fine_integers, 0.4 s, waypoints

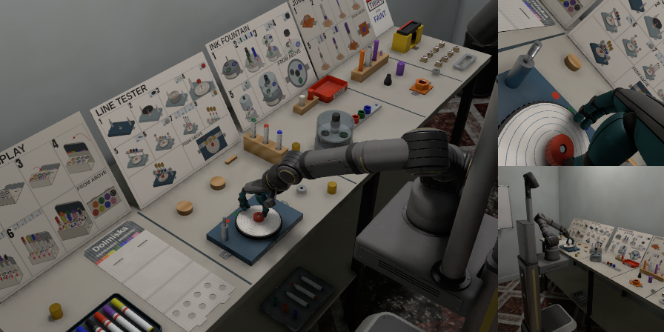R 427 268 894, 0 0 -100, 100 0 0, 41, tips 5 13 104, 20 67 105, 6 66 105. Base. Camera -266 1132 1920, 50 -61 -62, -78 -63 -1
42669,26803,89432,-22248,-22166,2,4087,506,1310,10366,1979,6670,10544,558,6645,10531,0,0,0

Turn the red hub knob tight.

43329,28683,89400,-22260,-22158,21,4775,1518,684,10494,1992,6707,10546,554,6652,10527,-3,11,2
